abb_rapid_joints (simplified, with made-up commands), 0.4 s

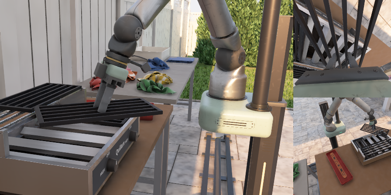R joints -52 31 5 98 -18 33 34, 402 489 197, 28 21 -94, -59 81 0, 36. Torso joints 574. Camera 111 1259 441, 20 -95 -26, -98 -21 3
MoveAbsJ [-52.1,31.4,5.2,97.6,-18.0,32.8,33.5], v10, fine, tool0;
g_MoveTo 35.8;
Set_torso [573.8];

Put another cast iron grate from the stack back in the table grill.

MoveAbsJ [-62.0,37.6,-3.5,92.6,-18.8,35.2,53.8], v150, fine, tool0;
g_MoveTo 0.0;
